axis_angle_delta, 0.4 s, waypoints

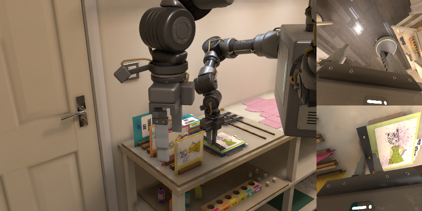R 375 -278 850, 1 -9 -100, -64 -77 7, 21. L 384 502 1247, 0 0 -100, 0 -100 0, 110. Base. Camera 258 1029 1521, 25 -90 -35, -97 -25 -4

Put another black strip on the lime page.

right position: 0.1 -0.2 -1.8; rotation: 1.00 0.06 -0.01 5.0; gripper: 0.0
left position: 0.0 0.0 0.0; rotation: 0.89 -0.42 -0.17 0.1
base: -0.1 0.0 0.0
